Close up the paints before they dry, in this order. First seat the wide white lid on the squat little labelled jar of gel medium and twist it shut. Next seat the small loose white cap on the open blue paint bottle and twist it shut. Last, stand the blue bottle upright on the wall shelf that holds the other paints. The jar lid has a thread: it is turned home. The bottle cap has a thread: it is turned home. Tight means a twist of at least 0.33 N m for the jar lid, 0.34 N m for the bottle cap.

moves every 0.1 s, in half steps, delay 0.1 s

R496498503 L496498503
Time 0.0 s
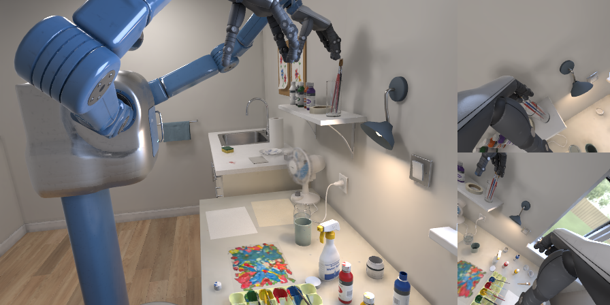C515 R518489456500600501600500509136t521485675i530648677m506649678r482650673l460647646e437489375 L588487564500600501401500490136t521515675i530352677m506351678r482350673l460353646e496478640

Ri499500500m500497500
Ri497500500m500473498r500485502l500497502
Ri494500500m501438479r501441491l502469509
Ri493500499m502424446r502417458l509424494
Rm503446440r503431425l510415454
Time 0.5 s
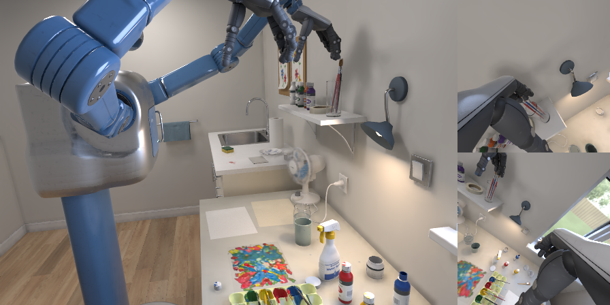C515 R518489456499600501600500509118t521484675i525648677m506599665r483606670l462625654e437490375 L588487564500600501401500490136t521515675i530352677m506351678r482350673l460353646e496478640

Rm502478458r502470436l506447436
Rm501496484l501487453
Rm500499491r501500492l500502479
Rm500500494r501500497
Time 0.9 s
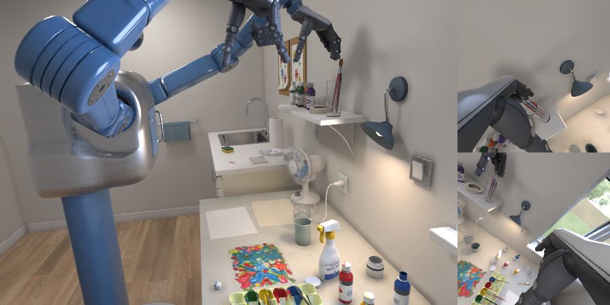C515 R518489456500600501600500509097t521484675i522643678m509562611r485557596l469554591e437489375 L588487564500600501401500490136t521515675i530352677m506351678r482350673l460353646e496478640

Rl501501496
Rl501500498 Li501500500m501500500r500515502l500503502
Li503500500m502500500r500559491l502532509
Li503500500m503500500r502583458l508576494
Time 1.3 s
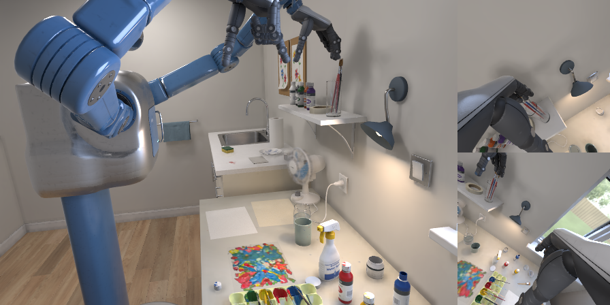C515 R518489456500600501600500509097t521484675i522643678m509562606r486557594l470555585e437490375 L588487564500600501401500490136t521515675i530352677m506351678r482361674l460356647e496478640

Lr504569425l510585454
Lr503531440l506550435
Li501500500l502513450
Ll500500482
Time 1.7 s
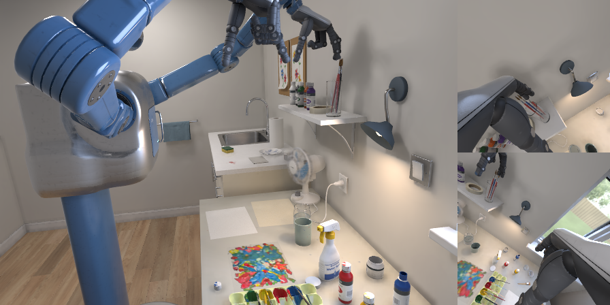C515 R518489456500600501600500509097t521484675i522643678m509562606r486557594l470555585e437490375 L588487564500600501401500490136t521516675i533352677m509351678r486444602l469446597e496478640

Ri500501500 Li500502501r500499493l501500494
R499510504500502500500t500503501i500498500 L482498502t500496501i500507501m500504500r500499494l501499496
R504530507500506500500t500507501i500494500 L461498500t500493502i500510501m500507500
R511562512502512500500t500510501i500491500 L438512496498500500500t500491501i500510500m500510500l500500499
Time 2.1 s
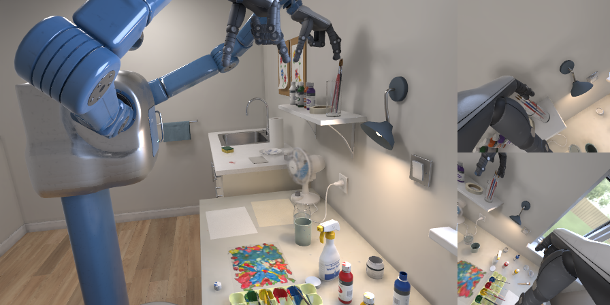C515 R519490456499600501600501508095t522486676i522641678m509562606r486557594l470555585e437491375 L586487564500600501401500490136t522513676i533358678m509353678r486443594l470445585e495479641

R518590519504516497500t500510501i500491500 L419536492496500501500t500490500i500509499m500510500
R525612522504520497500t500510500i500491500 L421568491486500501500t500490500i500510500m500511500e498558562
R527620521504522499500t500510500i500490500 L438598494469502500500t500490500i500510500m500511500e496592582
R527622523504524499500t500511500i500490500 L457620498459502500500t500490500i500506500m500511500
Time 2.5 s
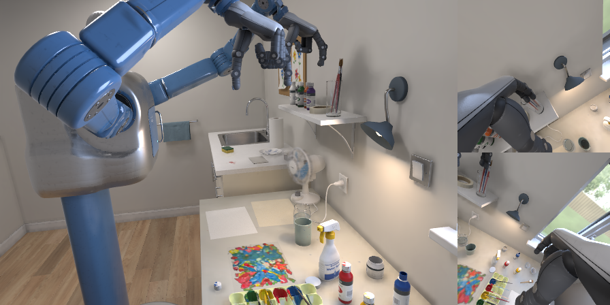C515 R523510459500600503600500496074t522500677i522629678m509562606r486557594l470555585e437497373 L572496561502600494401502490110t522501677i533371678m509367678r486443594l469445585e494490655

R527624525504524497500t499510500i499490500e510520500 L467628500457502500500t500489500i500505500m500510500
R529626523504524497500t499511500i499495500 L469628498459502500500t500496500i500505500m500505500
R526624519505524497500t500510500i500495500 L468628494461502500500t500497500m500504500
R524626518505522497500t500502500i500495500m500500499r500500499l500500499 L466628493463502499500t500497500
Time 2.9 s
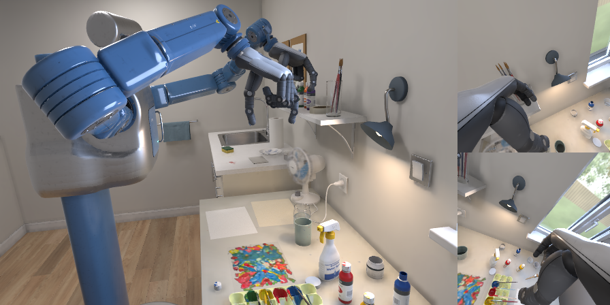C515 R530535464501600506598500479056t521513677i521618678m509562606r486557594l470555585e440502373 L566522559504594467400501491091t522490677i533378678m509378678r486443594l469445585e490516672

R524624520504522497500t501514499i501481498m500500496r500501497l500501497e537510511 L468630492463502499500t500483499i500507500m500509499r500499497l501499497e453628560
R527624521504524497500t500501500i500499500m500500499r499500500l500500499e548504517 L468630494463500499500t500499500i501500500m501500500r500499500l501500500e444622558
R527622523504524497500t500506500i500498500e555506520 L469632496463500499500i500498500m500498500r500500501
R527624523504524497500t500495500i500509501m500500502r500500502l500500502e562508524 L471630496463500497500
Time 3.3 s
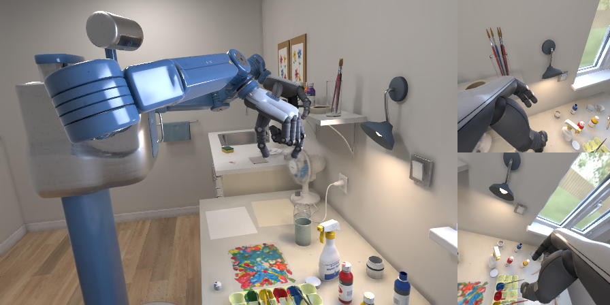C515 R536561467503600509593501463043t521521677i522609678m509562604r486557593l470556583e448504376 L559548556505583445400500491080t522483677i534382678m509382678r486442593l470444584e479541684

R527622521503522495500e567512531 L471630496463500497500
R524620520503522495500e570510535 L470628494463500499500
R524618520503522495500l501500500 L470626494465500499500
R526618519501524494500 L470626492465500497500
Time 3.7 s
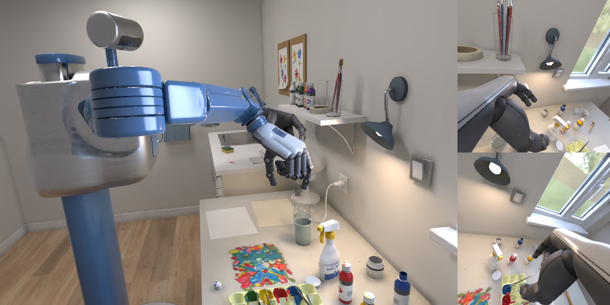C515 R542586471506599511586501449049t522518677i522615678m509562605r486557594l469556585e461507382 L554573553506567426400500492087t522488677i533379678m509379678r486443594l470445585e463565690

R524618520501524496500e586530552 L470628494465500497500
R527620521503522495500e582536555 L472630493463500497500
R527620523503522495500e581546559 L472632491463500497500
R527624521503524495500e580554563 L470636492463498497500
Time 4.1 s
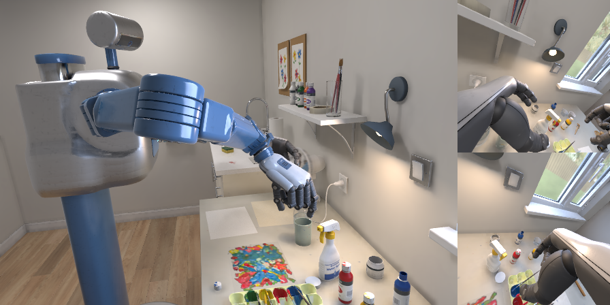C515 R548611475510599512577500436050t522517676i522615678m509562605r486557594l470556585e476514392 L549598550506547412400500494087t522488677i533379678m509379678r486443594l470445585e446586690

R529624521503524493500e578558566 L469636490463498497500
R529624521503524493500e571566571 L469636488463498497500e458554474
R527624521503528495500e566574574 L471638486459498498500e457570447
R525622522503526495500e557576572 L468642472456502497500e468576431
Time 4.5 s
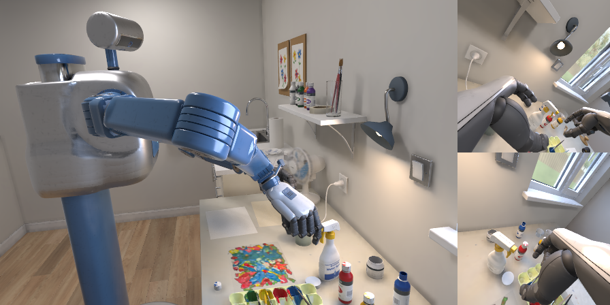C515 R554637479514598512565500424050t522517676i522615678m509562605r486557594l470556585e490527405 L545620548507525403400501493087t522488677i533379678m509379678r486443594l470445585e435600684

R524618520e546574566 L467646458465498499500t499500500e477580417
R522602516500506498500e531570553 L485580446481498498500e499558425
R515576511500502498500e513566532 L491544443494498501500e504540438
R507548507e499556515 L497512454
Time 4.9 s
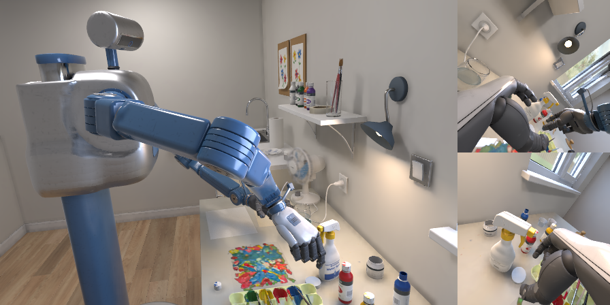C515 R559660483516598512557501418050t522517676i522615678m509562605r486557594l470556585e496541415 L539643538505503400400501495088t521488677i533379678m509379678r486443594l470445585e432613669

R502518502 L500498478
hold
R500496502
L498498502
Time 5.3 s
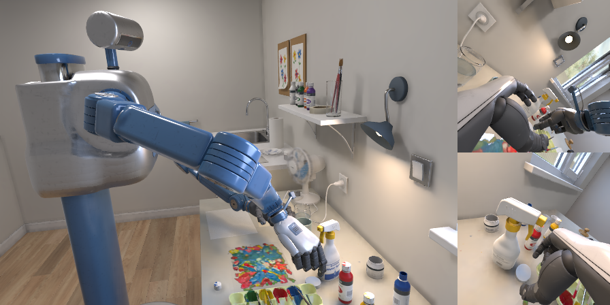C515 R559665483517598512557500418050t522517676i522615678m509562605r486557594l470556585e496544415 L539644533506503400400500494088t521488677i533379678m509379678r486443594l470445585e432614667

hold
hold
R498496500 L496496501
R496494501
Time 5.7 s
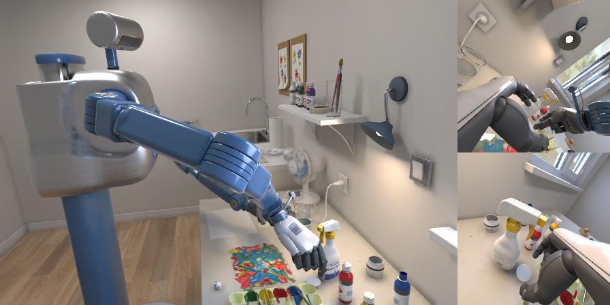C515 R560665483517598512557500418050t522517676i522615678m509562605r486557594l470556585e496544415 L539644533506504400400500494088t521488677i533379678m509379678r486443594l470445585e432615667

L496496501
R498496500
hold
Rt500502500i500499500
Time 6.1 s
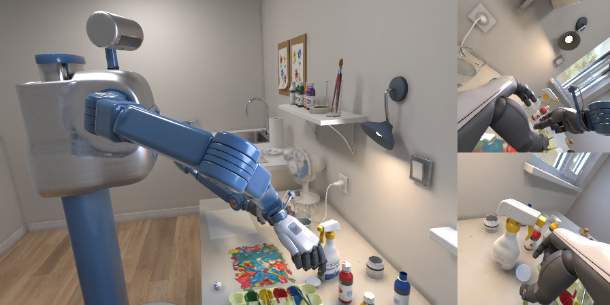C515 R560664483517598512557500418050t522517676i522615678m509562605r486557594l470556585e495544415 L539644533506504400400500494088t521488677i533379678m509379678r486443594l470445585e431615667

R500510500t500504500i500497500
R506528499t500511499i500490499m500500497r500500497l500500498
R508542498t500501500i500499500m500500501r499500500l500499500
R510546500m500500501
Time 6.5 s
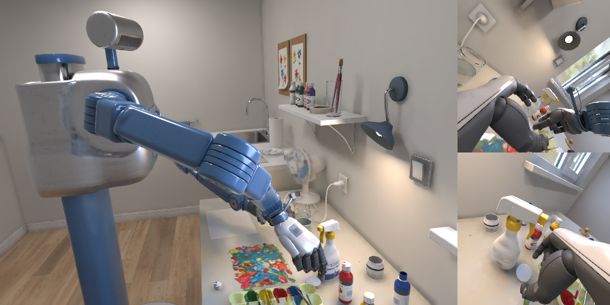C515 R561668483517598512557500418039t522525676i522608678m509562604r486557593l470556584e496547417 L539644533506504400400500494088t521488677i533379678m509379678r486443594l470445585e431615667

R508542500r500500501l500500501e509524523
R507532503e511518524
R503524504
R498522502
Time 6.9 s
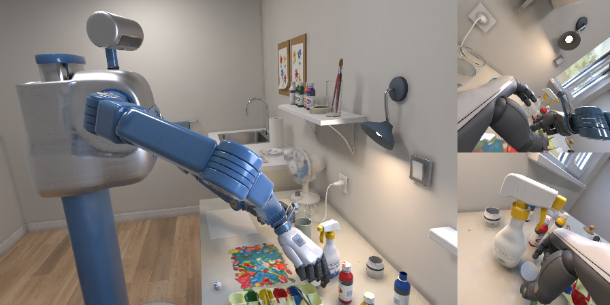C515 R563677483517598512557500418046t522520677i522612678m509562605r486557594l469555585e497551420 L539644533506504400400500494088t521488677i533379678m509379678r486443594l470445585e431615667

R498514502
hold
hold
hold
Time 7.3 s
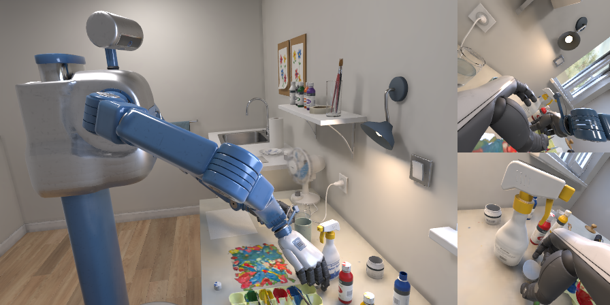C515 R563679483517598512557500418046t521520676i522612678m509562605r486557594l469555585e497553420 L539644533506504400400500494088t521488677i533379678m509379678r486443594l470445585e431615667

R498500500t500503501i499499500
R498498500t500507500i499495499
Ri500495500
Ri500495500
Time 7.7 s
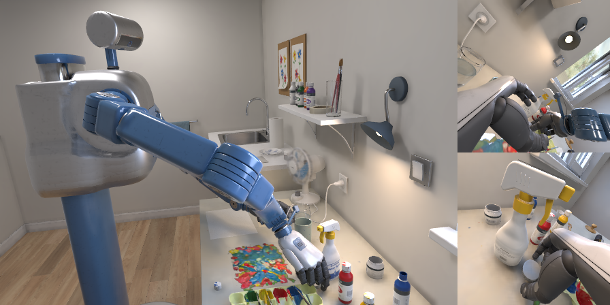C515 R563679483517598512557501418041t521524677i521609678m509562605r486557594l469555585e497552420 L539644533506504400400500494088t521488677i533379678m509379678r486443594l470445585e431615667

Rt500504500i500495500
Rt500504500i500495500
Rt500504500i500495500
R496496501t500505500i500495500
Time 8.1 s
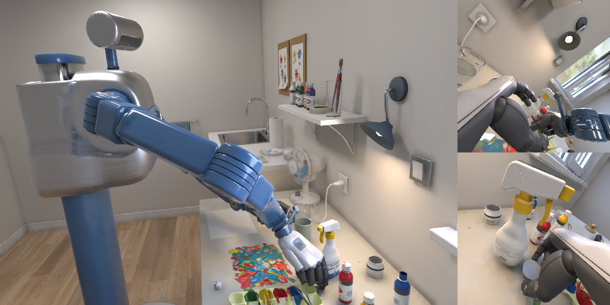C515 R563679483517598512557500418034t522528677i521604678m509562605r486557594l469555585e497553420 L539644533506504400400500494088t521488677i533379678m509379678r486443594l470445585e431615667

R492478502t500505500i500495500
R485454499t499500500i500499500
R478422492t501514497i502485497m500500498r500500498l501500498e492456469
R472400481498498502500t503529493i504470492m500499495r500500496l501501496e485436454
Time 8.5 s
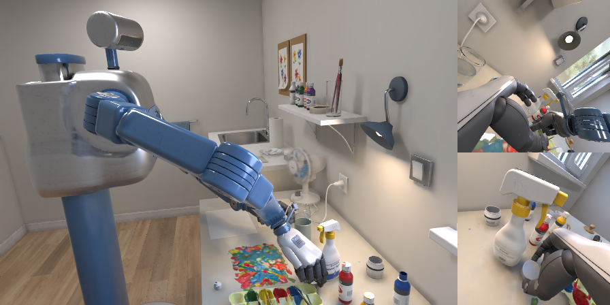C515 R561673483517598512557500418031t521530677i522602678m509562605r486557594l469555585e495548416 L539644533506503400400500494088t521488677i533379678m509379678r486443594l470445585e431615667

R476388462499482515500t504541488i505460487r500500496e468416433
R486390442499466527500m500500495r500500496l501501496e449406416
R505398432500456531500t504542487i505461486m500500495r500500496l501501497e441412420
R518406437502450530500r500501496l501501497e444420434
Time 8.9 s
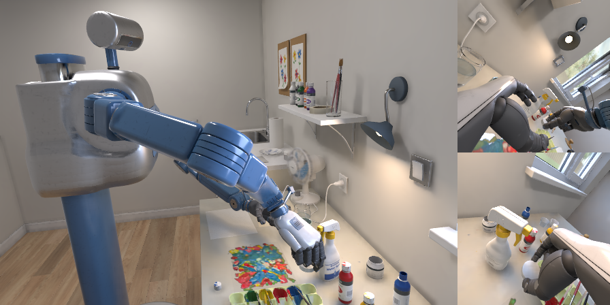C515 R557652474505599513568506427027t521531677i521599678m509561599r486557588l470557580e486531401 L539644533506503400400500494088t521488677i533379678m509379678r486443594l470445585e431614667

R536420456506446527500m500500496r500501496l500501497
R557436478511446522500m500500496r500501496l500501497e484448483
R573452500513446514500e510460508 Le507492496
R591468514515446505500m500501496r499501496l500501497e525478524
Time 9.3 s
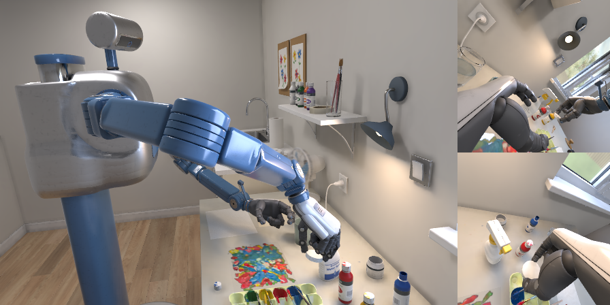C515 R564638467482597515588523458027t521532677i520599678m509561593r486558584l470558576e481519396 L539644533506504400400500494088t521488677i533379678m509379678r486443594l470445585e432614667

R601484527516448497500e540500539
R609500537514452489500 L498496502
R611514545513458483500m500502498r500502499l500500499
R608532550510466480500
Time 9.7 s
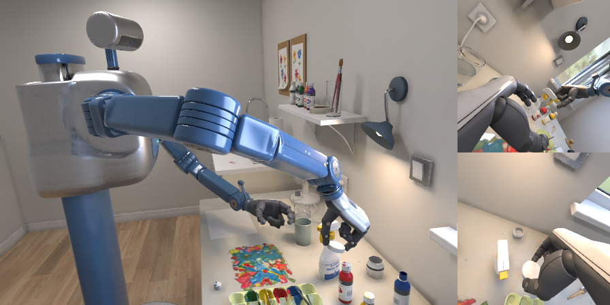C515 R585636473477596517597524495028t521532677i520599678m509562590r486559580l469559573e490522405 L539644533506504400400500494088t521488677i533379678m509379678r486443594l470445585e431615667

R604544552510474478500e558564574
R598554554507478476500e555570581
R597558554505482476500e550580588
R588564552504486477500e542592589
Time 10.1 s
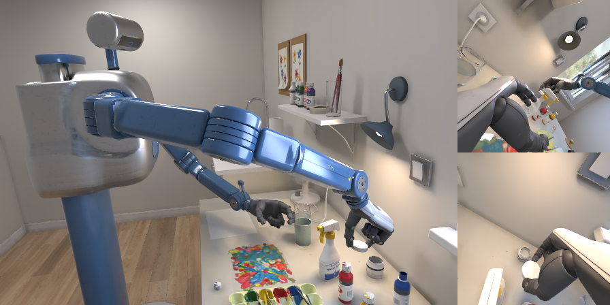C515 R607645483485597519598512516029t521532677i520599678m509564589r486560580l469559573e501534420 L539644533506504400400500494088t521488677i533379678m509379678r486443594l470445585e431614667

R577568548502488479500e533600591
R549564531501494484500e521584573
R522552516e510562551
R503532504501502494500e504536528
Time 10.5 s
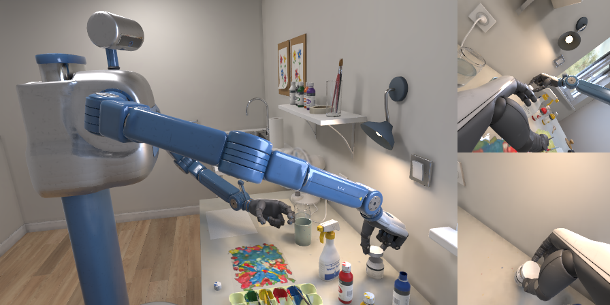C515 R622658490493598519597502524029t521532677i520599678m509564589r486560580l469559573e505550433 L539644534506504400400500494088t521488677i533379678m509379678r486443594l470445585e431615667

hold
hold
L498498500
hold
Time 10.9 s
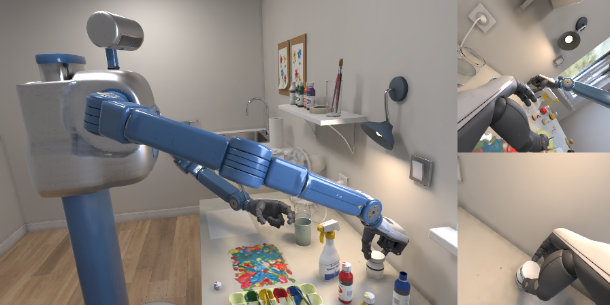C515 R622661490495598520597500524029t521532677i520599678m509564589r486560580l469559573e505551434 L539644533506504400400500494088t521488677i533379678m509379678r486443594l470445585e431615667

hold
R495498503
R495496505
hold
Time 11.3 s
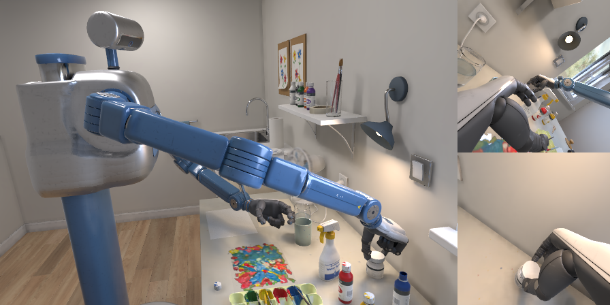C515 R622662491495598520597500524029t521532677i520599678m509564589r486560580l469559573e505551434 L539644533506504400400500494088t521488677i533379678m509379678r486443594l470445585e431615667

Rt503542487r499501499
hold
hold
R492496502501500496500
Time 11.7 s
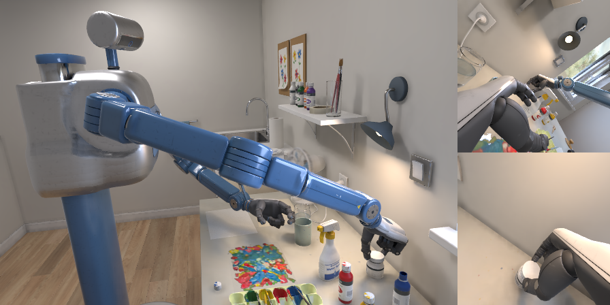C515 R622661491495598520597500524029t521532677i520599678m509564589r485561579l469559572e505551434 L539644533506504400400500494088t521488677i533379678m509379678r486443594l470445585e431615667

R488498502503500485500
R486500503504500481500
R486502503503500485500
R491502504503500493500
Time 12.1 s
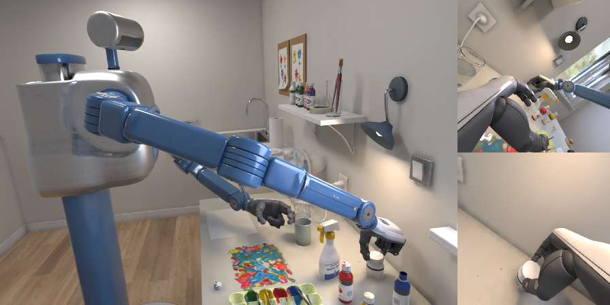C515 R621662491504597522597491524029t521532677i520599678m509564589r485561579l469559572e504549430 L539644533506504400400500494088t521488677i533379678m509379678r486443594l470445585e431615667

R493506504
R495506503
R495504503
R495502503
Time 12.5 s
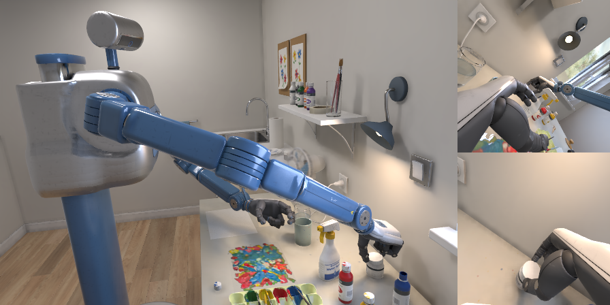C515 R621664491505597523597489524029t521532677i520599678m509564589r485561579l469559572e503550430 L539644533506504400400500494088t521488677i533379678m509379678r486443594l470445585e431615667

R495496503
hold
hold
R495496503
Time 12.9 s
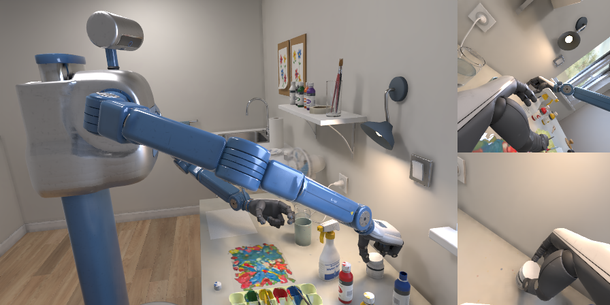C515 R621664491506597523597489523029t521532677i520599678m509564589r485561579l469559572e503550430 L539644533506504400400500494088t521488677i533379678m509379678r486443594l470445585e431615667

hold
hold
hold
R496496503500500498500
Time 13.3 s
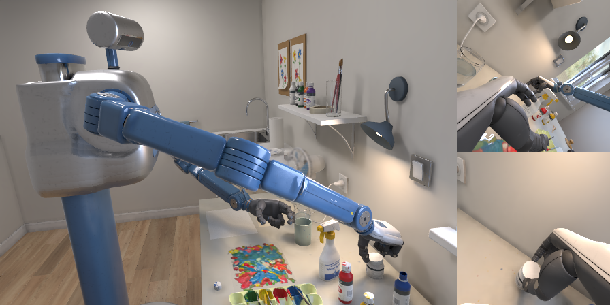C515 R621664491505597523597489523029t521532677i520599678m509564589r485561579l469559572e503550430 L539644533506504400400500494088t521488677i533379678m509379678r486443594l470445585e431615667

R499494504
R501496506
R501496506498500500500
R501498504497500505500
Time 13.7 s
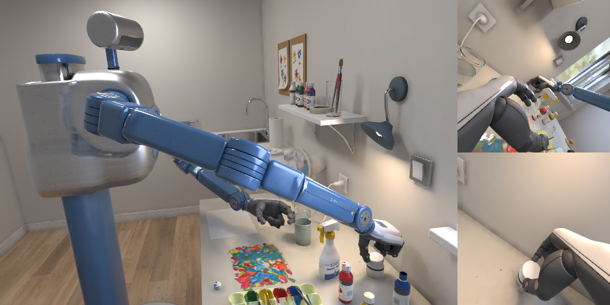C515 R622664492506597523596489524029t521532677i520599678m509564589r485561579l469559572e503551431 L539644533506504400400500494088t521488677i533379678m509379678r486443594l470445585e431615667

R501498504496500511500
R501502504496500513500
R499504504496502513500
R498504502498502509500
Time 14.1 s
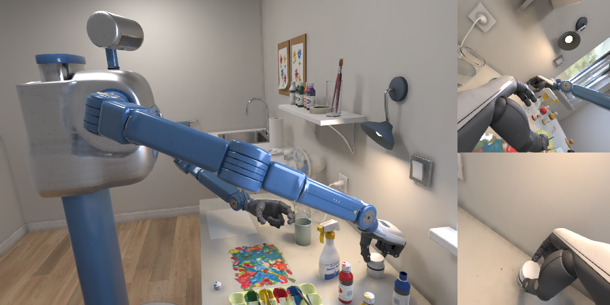C515 R623665492499598521597496524029t521532677i520599678m509564589r485561579l469559572e505554435 L539644533506504400400500494088t521488677i533379678m509379678r486443594l470445585e431615667

R496504503
R496506499498500500500
R494508501t502542486
R496496501500500500500
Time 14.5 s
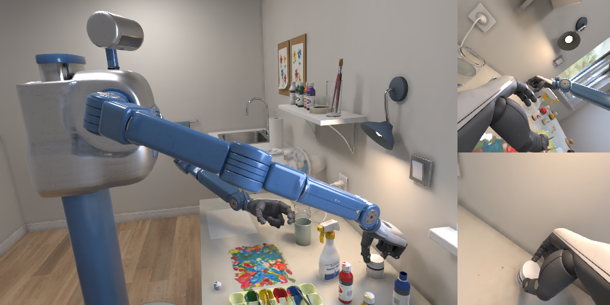C515 R623666492495598520597500523029t521532677i520599678m509564589r485561579l469559572e505555437 L539644533506504400400500494088t521488677i533379678m509379678r486443594l470445585e431615667

hold
R496498501500500498500
hold
hold
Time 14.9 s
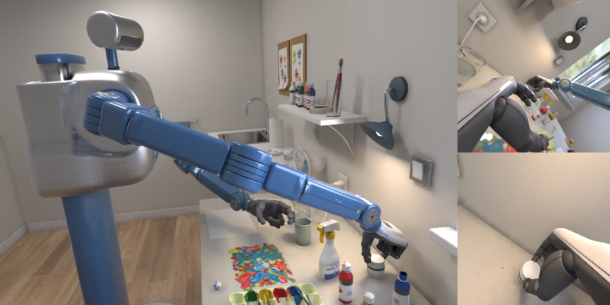C515 R623665492495598520597500523028t519532676i520599678m509564589r485561579l469559572e505554436 L539644533506504400400500494088t521488677i533379678m509379678r486443594l470445585e431615667

hold
hold
R496500501
R496504501
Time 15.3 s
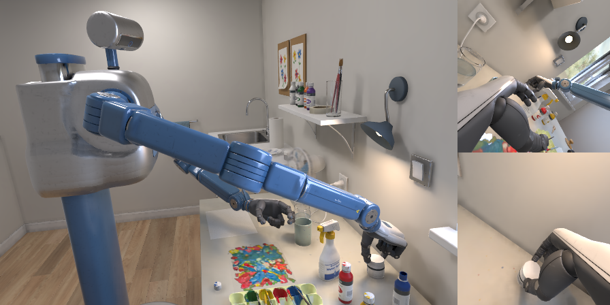C515 R623665492496598520597500523028t519532676i520599678m509564589r485561579l469559572e505554436 L539644533506504400400500494088t521488677i533379678m509379678r486443594l470445585e431615667

R494504501500512500500
R492504502500526498500
R492504502498532498500
R493504504498534498500t505541487
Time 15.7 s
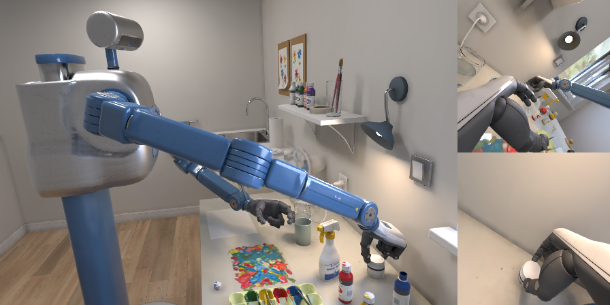C515 R623666492498598520599500513028t519532676i520599678m509564589r485561579l469559572e507548437 L539644533506504400400500494088t521488677i533379678m509379678r486443594l470445585e431615667

R493506505500536500500
R493506504500538500500
R492506502500538498500
R493506504500536498500
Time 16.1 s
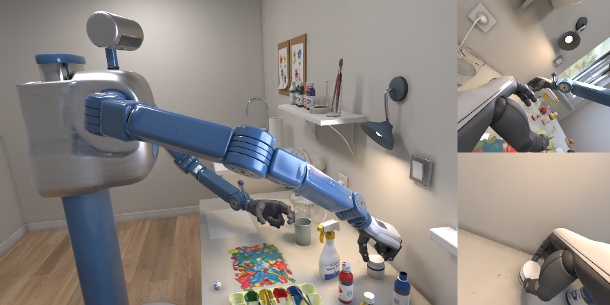C515 R622666491502598520599500487028t519532676i520599678m509564589r485561579l469559572e508546437 L539644533506503400400500494088t521488677i533379678m509379678r486443594l470445585e432615667

R493506505500534498500
R495506505500534498500
R495506503498524498500
Rt506541487
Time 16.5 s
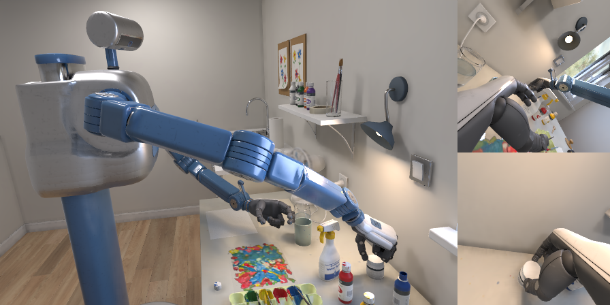C515 R622666492508598519593500464028t519532676i520599678m509564589r485561579l469559572e508549438 L539644533506504400400500494088t521488677i533379678m509379678r486443594l470445585e431615667

hold
R496506503500500500500
hold
hold
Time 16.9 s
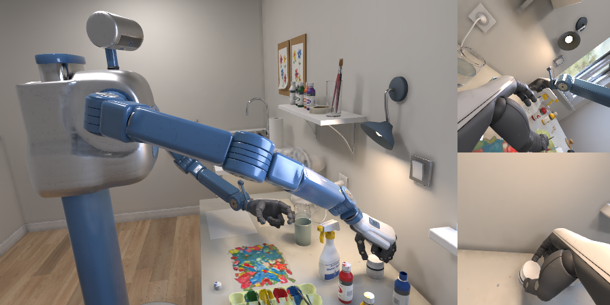C515 R622666492508598519592500462028t519532676i520599678m509564589r485561579l469559572e508549439 L539644533506504400400500494088t521488677i533379678m509379678r486443594l470445585e431615667

R496486503
R493464505500498498500e505480497 L500500500
R484436522500490498500
R472416544498480500500
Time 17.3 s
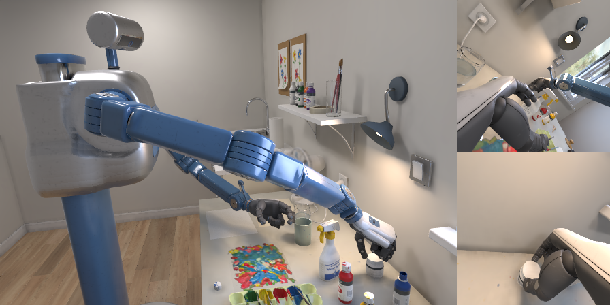C515 R622662492508598519593499463028t520532676i520599678m509564589r485561579l469559572e508544436 L540644533506504400400500494088t521488677i533379678m509379678r486443594l470445585e432615667

R456414566496466501500 L496496501
R445422580495454503500e504444489
R432432577495448503500e501442485 L498498502
R426434568495446503500e496440480
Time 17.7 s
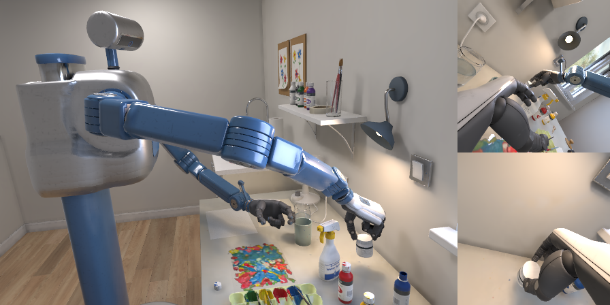C515 R613646506504598517599498487028t520532676i520599678m509564589r485561579l469559572e507533430 L539644533506504400400500494088t521488677i533379678m509379678r486443594l470445585e432615667

R420440549494438501500e491438473
R421442534494432501500
R420450518494432501500
R419454512496436501500e491426487
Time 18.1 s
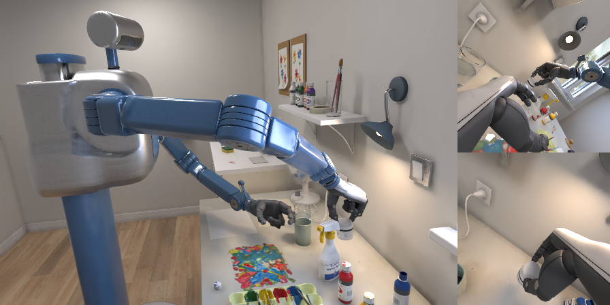C515 R597635514498599512595498530028t520532676i520599678m509564589r485561579l469559572e504520423 L539644533506503400400500494088t521488677i533379678m509379678r486443594l470445585e432614667

R422464508496442501500e493432493
R430472506496448501500
R434480505496452501500e485502476
R434486505498454502500e475546458
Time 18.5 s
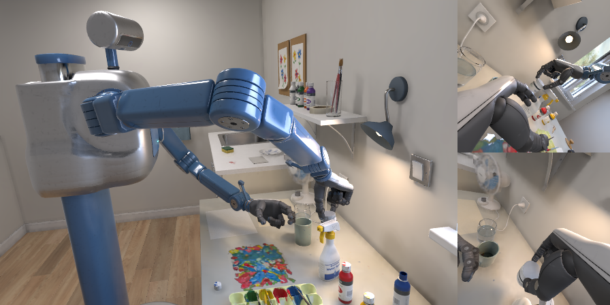C515 R582629516496600507576499565028t520532676i520599678m509564589r485561579l469559572e501510419 L539644533506503400400500494088t521488677i533379678m509379678r486443594l470445585e432615667

R431492502499456506500e472582451
R430496498502456510500e471594457
R422500497504450511500e473590467
R408510498505442513500e480578480
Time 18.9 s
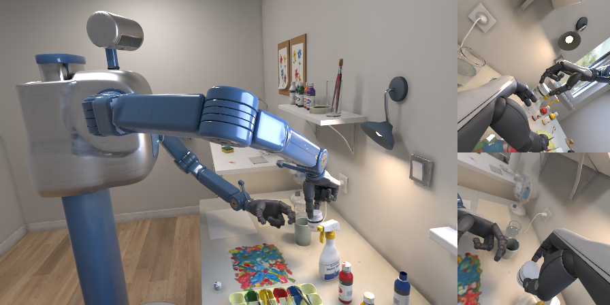C515 R569628515492600504552501585028t520532676i520599678m509564589r485561579l469559572e494525409 L539644533506504400400500494088t521488677i533379678m509379678r486443594l470445585e432615667

R398516498505436513500e486570491
R398520498505436513500t506542487i507461487
R408520498505442513500
R428514498502456512500
